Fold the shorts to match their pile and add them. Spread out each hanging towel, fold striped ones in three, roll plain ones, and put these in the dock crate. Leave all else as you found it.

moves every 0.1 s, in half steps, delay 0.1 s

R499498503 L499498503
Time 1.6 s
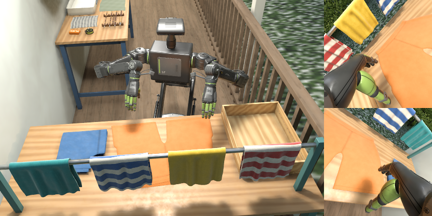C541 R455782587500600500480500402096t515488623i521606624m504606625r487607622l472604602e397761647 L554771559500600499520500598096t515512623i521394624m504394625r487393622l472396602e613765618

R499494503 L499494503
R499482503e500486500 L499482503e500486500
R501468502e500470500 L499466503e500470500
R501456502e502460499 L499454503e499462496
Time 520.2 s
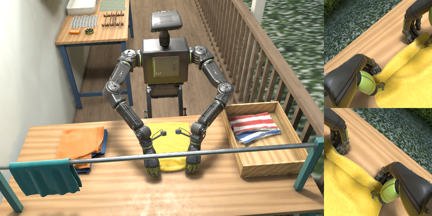C541 R487821495512599512525508404031t515524624i521569625m504569625r488570621l472572609e426740565 L527820499486598511514491599031t515476624i521430626m504430625r487430622l473428609e583755577

R499498511489500499500 L498498507487498500500
R498500515487502500500 L500498508485498498500
R498500515487502498500 L499498509485500498500
hold
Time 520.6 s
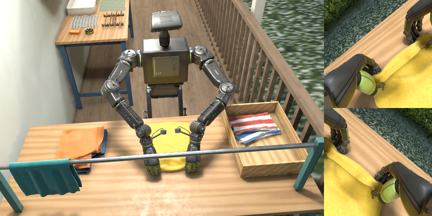C541 R486821497513599503525500403031t515524624i521569625m504569625r488570621l472572609e423738566 L526820499487599501513501599031t515476624i521430626m504430625r487430622l473428609e587756579

hold
L498498501498500501500
hold
hold
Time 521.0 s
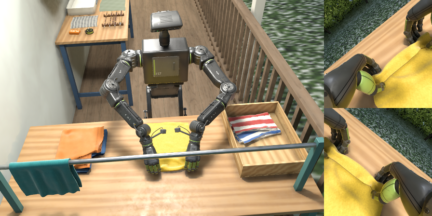C541 R486821497513599503525499403031t515524624i521569625m504569625r488570621l472572609e423738566 L526820499486599499513502599031t515476624i521430626m504430625r487430622l473428609e587756579

R501496504
hold
R501496504
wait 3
R501502504 L499500503
R501508504 L499508503
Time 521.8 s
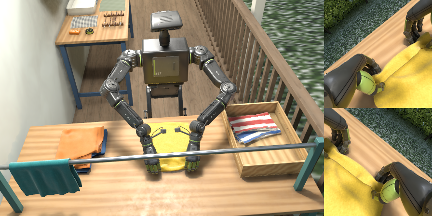C541 R487821497513599502525499403031t515524624i521569625m504569625r488570621l472572609e423738566 L526820499486599500513502599031t515476624i521430626m504430625r487430622l473428609e587757579

R501512504 L499512503
R501508502 L499508503
R501506502t500503500i500499500r500495500l500495500 L499506504
R501506504t501508499i500496500m500498500
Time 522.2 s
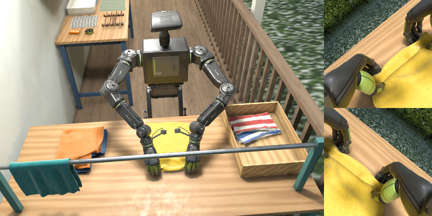C541 R487823497514599502525499403030t515524624i521569625m504569625r488569621l472571609e424739566 L526821499486599499513502599031t514476624i521430626m504430625r487430622l473428609e587757579

R501506502t501513497i500494498m500497499
Rt501511498i500494499r500497500l500497500
Rt500505499i500497499r500497500
R499504503t500499501i500500501m500499501l500498500
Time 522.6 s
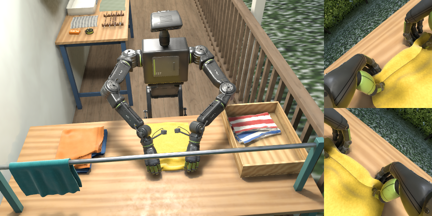C541 R487823497514599502525499403017t516534622i521564624m504567624r488564621l472566609e424740566 L526821499486599500513502599030t514475624i521430626m504430625r487430622l473428609e587757579

Rt499497501r500498500l500498500 Lt501501501
R499506504t499496501i500501501
Rm500499500r500498500l500498500 Lt502501501
hold
Lt502501500
Rt499496501
hold
Rm500500501
hold
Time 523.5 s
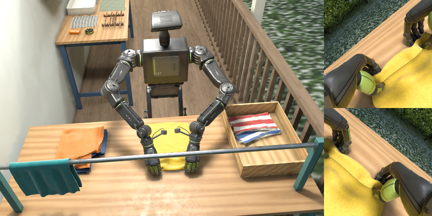C541 R487823497514599502525499403018t515532623i521564625m504565625r488561621l472563609e424740566 L526821499486599500513502599030t515476624i521430626m504430625r487430622l473428609e587757579

Rt500504499i500496499m500498500 Lt501496500i500506500m500505500r500505500l500505500
R496506508t502518495i500490497m500494499r500499500l500499500 L500504506t500495500
R497506509t503530488i499483494m500491497 L500504508i500506500m500505500r500506500l500505500
R495506510t504530486i499483494m500490497r500498500 L500504508t500495500i500507500m500505500r500506500l500505500
R495506510t504526487i499483494m501490497r500498500l500498500 L500506508t500495500i500507500m500505500r500506500l500505500
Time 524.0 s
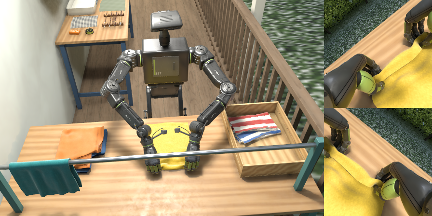C541 R487823498514599502525498403004t515542621i521560624m504562624r488560621l472562609e423740566 L526821500486599500513502599021t515472624i521437626m504435625r487436622l472434609e587757580

R495506512t504525487r500497500 L501506510i500507499m500505500r500506500l500505500
Rt504526487i499482493m501489497r500497500l500497500 L503506510t501495500i500508499m500506500r500506500l500505500
R497508511t504526485i499481492m500489496r500496500l500497500 L503506510t501495500i500508499m500505500r500506500l500505500
R495508512t504527485i499480492m500488496 L503506510t501495500m500506500r500506500l500505500
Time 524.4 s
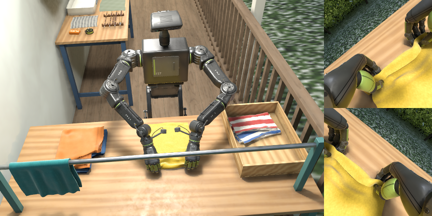C541 R487823499514599502525498403003t515542621i521560625m505561625r488558622l472559609e422739566 L526821501486599499513503599009t514467625i521444626m504441626r487444622l472441609e588758580

R495508512r500497500l501498500 L503506510t501495500i500507499m500506499r500506499l500505500
R495508512 L503506510t501494499i500503499m500507499r500507499l500505500
R495508512t504528485i499480492m500488496r500498499l500498500 L503506510t500498499m500507499r501506499l500505500
R495508510r500498499 L503506510i499502499m500507499l501505500
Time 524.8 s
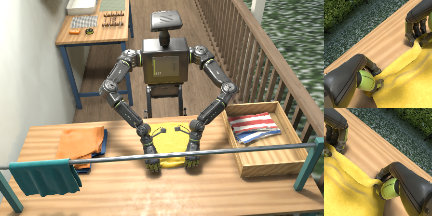C541 R487823500514599502525498403003t516542621i522559625m504561625r487556622l473557609e421739567 L526821502486599499513503599007t515467625i522445626m504445627r487451622l472447609e589758581

Rm500488495r500497499 Lt501490497i499507498m500504498l501504500
Rt503529484i496480491m501488495l500499500 Lt503474491i498515495m500506496
Lt505461482i498521490m501509494r500501500
Lt506459479i498523489m501511494
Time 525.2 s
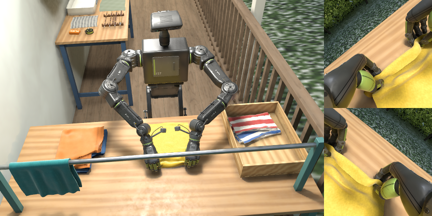C541 R487823500514599502525498403002t516542622i521559625m504559625r487554622l472555609e421739567 L526821503486599499513503599004t515465625i521447626m504446626r488452622l473451609e589758581

Ri498479491 Lt506459479
Lt506460479m500513493
Li498524489
R495508506501500502500 Lt506460479
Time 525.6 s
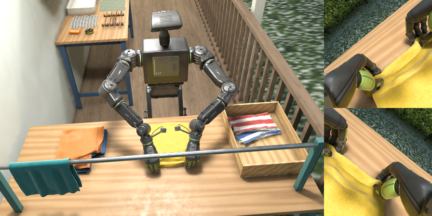C541 R487823500514599502525498403002t515542622i518559625m504559625r487554622l472555609e421739567 L526821503486599499513503599003t514464625i521446626m504445626r488452622l473451609e589758581

Lm501514493
hold
R495502504 L503504501i498525488
R494494500501500502500 L506496498t506459478
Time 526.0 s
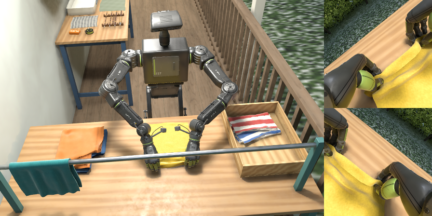C541 R487823500514599502525498403002t515542622i518559625m504559625r487554622l472555609e421739567 L526821503486599499513503599002t515464625i521447626m501447626r488452622l473451609e589758581

R492484496494500502500m500489496 L506488494495500497500
R493474492489502499500r500499500 L507480489491498499500i498525488
R496476493485502500500t504530484i502478491m501489495l500499500 L505480490487498498500
R496484495481502500500m501488495r500498500 L506484492480498498500
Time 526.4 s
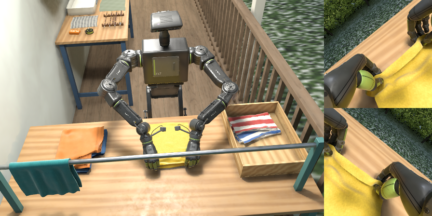C541 R486819499514599495525492403002t516542622i519559625m504559625r487554622l472555609e419738567 L527818500487599494513508599001t515463624i521446627m501447626r488453622l473451609e590757581

R496492499481502500500 L506492498479498498500
R497494503480502498500t502530483 L503496503480498498500
R497494505479502498500t501531483m501488495r500499500l500499500 L502498508480498498500
R497498509479502500500 L501496510479498500500
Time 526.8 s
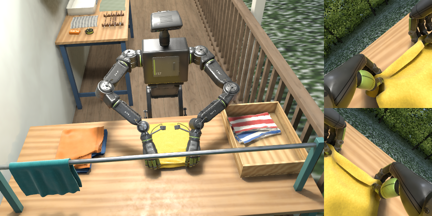C541 R486818498514597480523477405000t519543622i524559626m504557625r487552622l472554609e414744569 L527817500488597478512523597001t515462624i522445627m501447626r488453622l473451609e593761584

R497498511481502500500i496477491r500499500 L500496513479498500500
R498496513480502498500i495477490l501499500e486526509 L500496513480498498500t505461479
R498496513479502498500i498475490m500488494r500499500 L502496512480498498500
R498500513479502498500t503531482i500475489r500499500l500499500 L502498514481498500500e507522515
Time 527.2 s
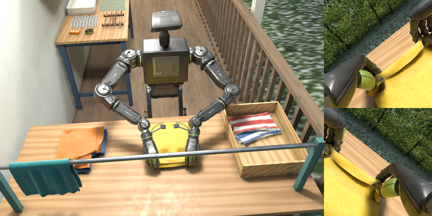C541 R486817500515593465522463410000t520543622i524559626m504557626r487551622l473553609e410750572 L527816502489593464510537592001t515461624i522445627m501447626r488453622l473451609e596767587

R498500513480502498500m501488494l500499500 L498500515479498500500e505522515
R498500513481502500500i499475489r500499500 L500500513479498498500e503528518
R498502513481502500500 L500502515480498498500
R498500513479502498500 L502502514480498498500
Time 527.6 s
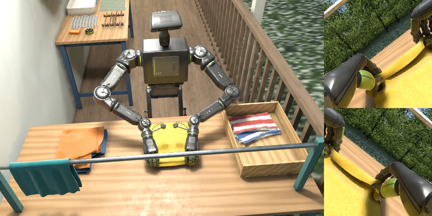C541 R486817502515586452520450416000t518544622i522560627m505556626r487550622l472552609e408756574 L527816504490586450509551586000t515461624i522444627m501447626r488453622l473451609e597772591

R497502516479502498500m500488494 L500502515479498498500i497528487
R498502515480502498500 L500502515479498500500
R498502513483502499500 L500502515483498499500
R499502511487502500500 L502502512487498498500
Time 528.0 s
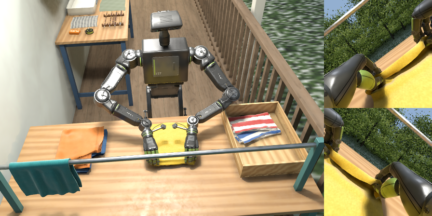C541 R485817504516578440518438424000t518544622i522560627m503556626r487550622l473552609e407763577 L527817506491578438509562578000t515460624i522444627m501446626r488453622l473451609e597779596

R499500509491502499500 L500500508491500499500
R499500504496500499500
hold
hold
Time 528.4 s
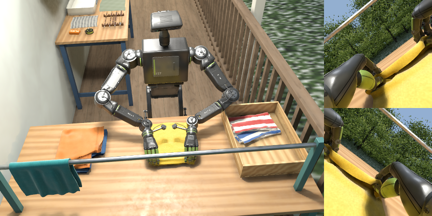C541 R485818505516575436517434427000t518544622i522560627m503556626r487550622l473552609e407765577 L527817507492576435509565575000t515460624i522444627m501446626r488453622l473451609e597780597

hold
R499502503 L501502502498500501500
R499504503498500501500 L499504503
R499508504496500501500 L499506504496500501500
R500510506494502500500 L498506507494500500500m504514493
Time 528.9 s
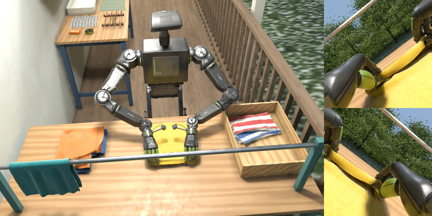C541 R485819505516574435518433428000t518544622i522560627m503556626r487550622l473552609e407766578 L527818507491574434509567574000t515460624i522444627m501446626r488453622l473451609e596781597

R501506510491502499500e506510500 L499506511492498500500
R500500513491500499500 L500502515492498500500
R500498515492500500500t501524488i498478491m501490495 L498498515491500499500e501504504
R498500515494502500500t499517493i498482494m501492497 L498498515493500498500
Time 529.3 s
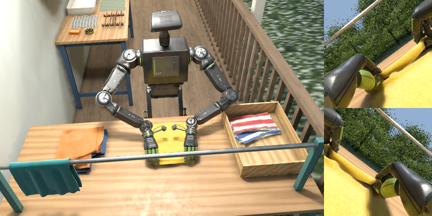C541 R485819507516571431517429431000t518544622i522560627m503556626r487550622l473552609e408768578 L526819509492571430508571570000t516460624i522444627m504445627r488453622l473451609e596784599

R499500511496500499500t499512496i499485495m501494498 L499498511496500499500
R498498507496500499500m502493497r500499500l500499500 L500500508496500499500
R499498504t499513495i500484495
hold
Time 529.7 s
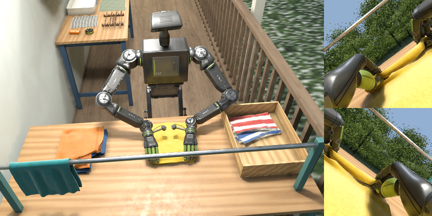C541 R485819509516568428516427434000t518543623i521560627m504556626r487549622l472551609e408769579 L526819511492568427508573567000t516460624i522443627m504445627r488453622l473451609e596784600

Rt499514494r500499500l500499500 L501496502
Ri498484494
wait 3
R498500501
hold
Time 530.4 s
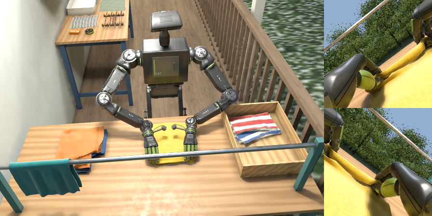C541 R485819509516568428516427434000t518543623i522559627m504556626r487548622l472550609e408769579 L526819511492568427508573567000t516460624i522443627m504445627r488453622l473451609e597784600

hold
hold
R500498500t498512495i499486495m500494497r500501500l500501500 L500498500t504467482i497526488m501513492r500499500l499499500
R501498496t498503498i499493497m500499498r500506500l499505500 L499498496t501482492i499511496m500505496r499493501l499494501
R501498496t497492501i499500498m500504499r500510500l499512501 L500498494t499502499i499499498m500496498r500490500l499490501
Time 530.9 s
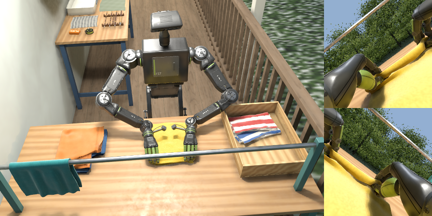C541 R485820508516568428516427434000t518543623i522560627m504556626r487550622l472551609e408769579 L526819510492568427508573567001t517460624i522443627m505445627r488451622l472449609e596784600

R501498496t497489501i499503498m500506499r500514501l500513500 L499498496t498509500i499492499m499493498r500487500l500488500
R501498496t496488502m500506500r500508500l501508500 L499498496t498510501i499492499m500493499r500490500
R501496497t497491501r500505500l501504499 L499498496t499509501i499496498m500494499l501494499
R502498499t498493501m500501500 Li499500499m500498500
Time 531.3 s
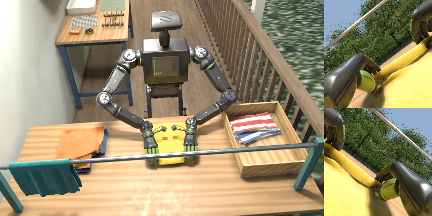C541 R486820507516568428516427434015t515532624i521562625m504563625r487562622l472563609e408769579 L526819509492568427508573567017t515468624i521435626m504437625r487438622l472437609e596784599

Rt498494500 Li500502499m500501500l500498500
Rm500499500l500501500 Lt500499500i500499500m500499500r500503500l500502500
Lt501492498i500503499m500501499
Rt500498500r500496500l500497500 Lt501485496i500506498m500502499
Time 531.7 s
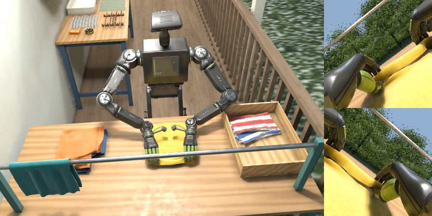C541 R486820507516568428516427434017t514530624i521563625m504563625r487563622l472565609e409769579 L526819509492568427508573567016t515467624i521436625m504436625r487440622l472437609e596784599

Rt501508498i500496499m500498499r500495500l500495500 Lt502480493i500510497m500504498
Rt502515496i500493498m500496498 Lm500504499
R499498503t503520494i500490497m500495498 Lt501491497i500505499m500502500l500501500
R499494504t502513496i500493498 L500496506t501495498i499504499r500501500
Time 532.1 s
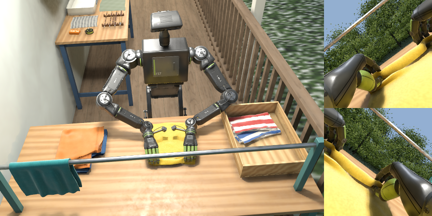C541 R486820507516568429516427434003t516540621i521558624m504560624r487558622l472560609e408770579 L526819509492568427509573567002t516457621i521440624m504440624r487441622l473438609e596784599

R499492511t501507498i500496499r500499500l500499500 L499494511t500498500i499503500m500500501l500502500
R500492515t500503500i499497500m500498500r500498500l500498500 L500492515t500500501i500502500r500502500
R499492517t500501500i500498500 L499492517t500502501i500501500m500499500
R499492517t500499501i500499500m500499500r500498499l500498500 L500492519t500502501r500502500l500501500
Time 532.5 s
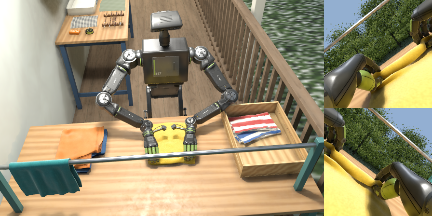C541 R485819509516568428516427434004t516540622i521559625m504559625r487556622l472558609e407769579 L526818511492568427508573567004t515459623i521440625m504439625r487442622l472440609e597785600

R499492517t500498501r500498500l500498500 L499492517t500502501l500502500
R499494517t500498501m500499500 L499492517t500502501m500500501
R499494517t500498500 L499494517t500502501i500500501l500501500
R500494513t500498500r500499500e499494498 L498496513
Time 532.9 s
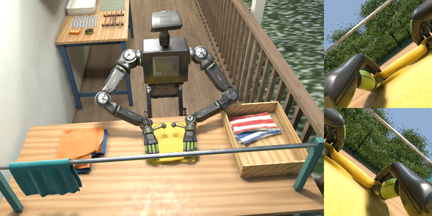C541 R485818513516568428516427434006t516537623i521558625m504559625r487555622l472556609e406770580 L526817515492568427508573567007t515462624i521440625m504439625r487443622l472442609e598785602

R500494508 L499496509t500501500r500501500
Ri500500501 Lm500501500l500501500
Rt499499501
Lr500501500
hold
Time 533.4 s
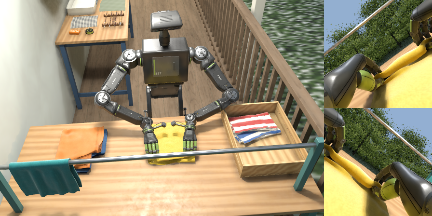C541 R485817514516568428516427434008t515535624i521558626m504558625r487554622l472556609e406769580 L526816516492568427508573567008t515463624i521440626m504440625r487445622l472443609e598785602

Rr500499500l500499500
R499496503509500501500t500498500i500502500m500502501r500502500l500501501 L501496502507500502500t500502501i500498500m500498500r500498500l500498501
R499494504520498502500t500491500i500509500m500509501r500509500l499510501 L501492504520500502500t500510501i500492500m500491500r500491500l499489501
R499492504526496502500t500484500i500516500m500515500r500521500l500520501 L501490504526502502500t500518501i500485500m500485500r500480500l500482501e511468482
R499492504528498502500t500484500i500516500m500514500r501517500l501517500 L499492504528504502500t500518500i500485500m500485500r500484500l500485500
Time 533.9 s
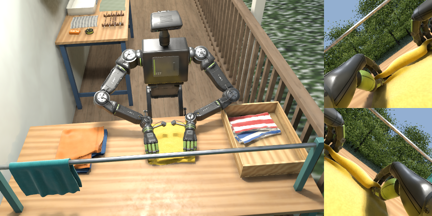C541 R485817514516575435518434427018t515530624i521563626m504563626r487559622l472561610e404765579 L526816516491574434508567574018t515468625i521435626m504435625r487440622l472437610e600781600

R497494505528498502500m500511500l501510500 L499496504530504501500m500491500l501490499
R499496504528498502500r500507499l501507499 L501496504530502501500r500494499l501493499
R499496504528498502500l500505499e498460488 L501496504527502500500
R499496504528496502500 L501496504527502500500r500496500
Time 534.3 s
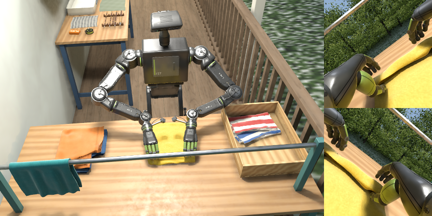C541 R485817515516587453520450415045t515517624i521577626m504577625r488575622l473577610e403758578 L526816517489587451509549586045t515483625i521422626m504423625r487425622l473422609e601774596

R499496504528496502500 L501496504528502502500l500499500
R497498503528498502500 L501498504528502502500
R497498505528498502500 L502498506528502502500e500464481
R498498507528498502500 L502498508528504502500
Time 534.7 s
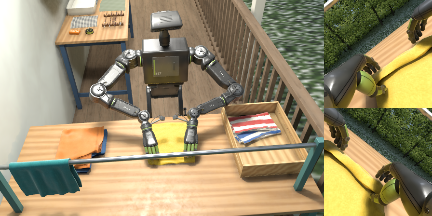C541 R484818517515595472522470407046t515516624i521577626m504577625r487578621l472580609e403750576 L526817519488595471510531595046t515484625i521422626m504423625r487422622l473420609e602768593

R500496506521498502500 L502496506521502502500
hold
hold
hold
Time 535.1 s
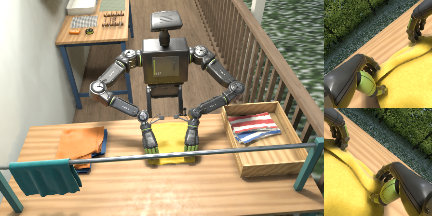C541 R484818518514598484524481405046t515516624i521577626m504577625r487578621l472580609e404747575 L526817520487598483511519598046t515484625i521422626m504423625r487422622l473420609e602765591

R499498504
R500498508496502499500 L499500503496500499500
R500500515489502499500 L501500502489500499500
R501502516487500500500 L501502502487500498500
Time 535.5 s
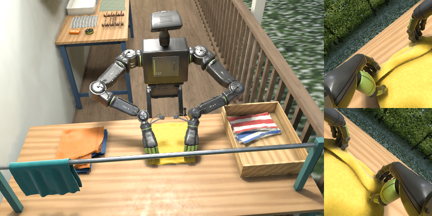C541 R484818519515597481523478405046t515516624i521577626m504577625r487578621l472580609e403749576 L526817520488597479511522597046t515484625i521422626m504423625r487422622l473420609e602766592

R502506512491500499500 L500504500491500499500
R504508507 L499506496496500499500
R502506499497502499500 L500504492
R502502493 L499502490
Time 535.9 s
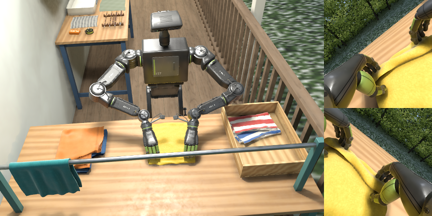C541 R485820520515596476522474406046t515516624i521577626m504577625r487578621l472580609e403752576 L526818518488596475511527596046t515484625i521422626m504423625r487422622l473420609e601768592

R501498489e508492493 L498500492
R502498487 L499498496
R502496487 L501496496
R500498487 L501496496
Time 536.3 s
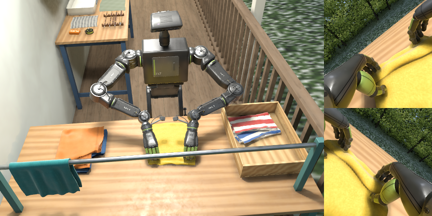C541 R485820517515596476522473406046t515516624i521577626m504577625r487578621l472580609e404751575 L526818517488596475511526596046t515484625i521422626m504423625r487422622l473420609e600768592

R500498487 L500498494
R500498485 L500498494
R500498487 L500496494
R502498487 L500496494
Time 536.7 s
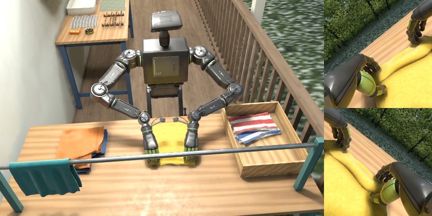C541 R485820514515596476522473406046t515516624i521577626m504577625r487578621l472580609e405751574 L526818515488596475512526596046t515484625i521422626m504423625r487422622l473420609e600768591

R502496487 L500498494
R500496487 L500498494
R501498489 L500498494
R500498494 L501498496
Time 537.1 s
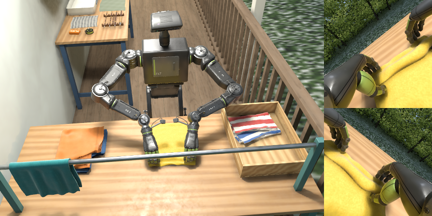C541 R486820511515596476522473406046t515516624i521577626m504577625r487578621l472580609e406750574 L526818513488596475512526596046t515484625i521422626m504423625r487422622l473420609e599768590

R499498498
hold
hold
R501498502503500501500t500505500i500497500m500499500r500493500l500493500 L501498502502500499500t500496500i500503500m500501500r500505500l500505500
R501500502504498501500t501518497i500491498m500495499 L501500502504500501500t501483497i500509499m500504499
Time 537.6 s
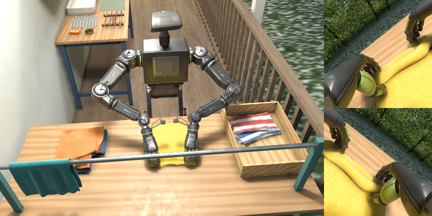C541 R485820510515596477522474406045t515517624i521576626m504577625r487577621l472578609e407750573 L526818513488596475512526596045t515483625i521423626m504423625r487423622l473421609e599767590

R499502503509498501500t501507499i500496499m500498499 L501502502507500502500t500494499i500504499m500502499
R499504503511498501500t502519496i500490498m500493499r500496500l500496500 L501504504511502501500t501481496i500510498m500507499
R501502504511498501500t500493501i500502501m500498500r500502500l500502500 L501502504511502501500t500506502i500499501m500502501
R501502504511500501500m500499501 L501502504511500501500t500502501i500500501m500499501r500505500l500504500
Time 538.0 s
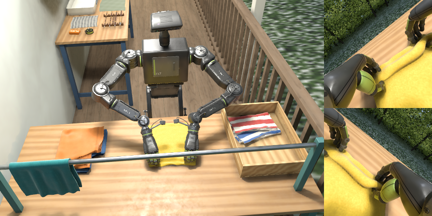C541 R485821511515598484523481405022t516533622i521567624m504571624r487570621l472572609e408748573 L526819513487598482512519597023t516468622i521432624m504429625r487427622l473425609e599766589

R501500502509500501500t499489502 L499502503509500501500t500499500i500503500m500501500r500507500l500507500e495486491
R499500503507498502500 L499502503507500502500
L501500502504500501500t500496499i500503499
R499500503t499498501 Lr500502500l500502500
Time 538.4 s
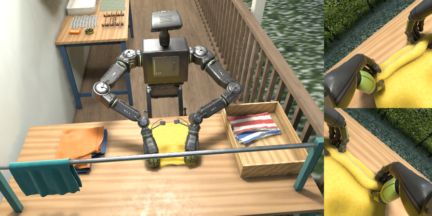C541 R485821511514598489524486404034t515523624i521572625m504572625r487573621l472575609e409746572 L526820514486598488512514598022t516468623i521434625m504429625r487433622l473432609e598764588

Lt500503501i500499500
hold
Lt500503501i500499501m500499501
Rt499497500 Lr500501500
Rt500505500i500495500m500495500r500496500l500495500 Lt500498500i500501500m500501500l500501500
R500500506497502499500 L499498503496500499500t501486496i500508498m500505499r500502500
R499500509492502496500i500495500m500495500r500496500l500495500 L497498503489500497500t502473490i500515496m500508498
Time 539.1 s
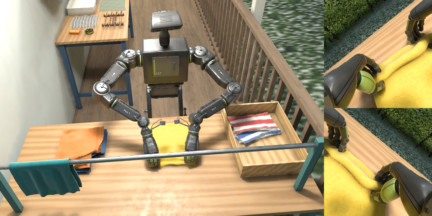C541 R485821511514598489524486404031t515524625i521570625m504570625r487571621l472573609e409747572 L526820514487598487512514598024t516470624i521433625m504429625r487435622l472433609e598764588

R497500509489502497500t500505500i500495500m500495500r500496500l500495500 L498498507487500498500t504467485i499519494m500510497l500501500
R497500511489502499500t500505500i500495500m500495500r500496500l500495500e493508504 L502498512489500499500i499515495m500509497r500502500l500503500
R497500511489502499500i500495500m500494500r500496500l500495500e495508504 L502500512489498499500i499516494m500507498r500503500l500504500
R499500509491500499500t499504500i500494500m500494500r500496500l500495500e492514507 L501500510487498500500t503480489i500518493m501506498r500504500l500504500
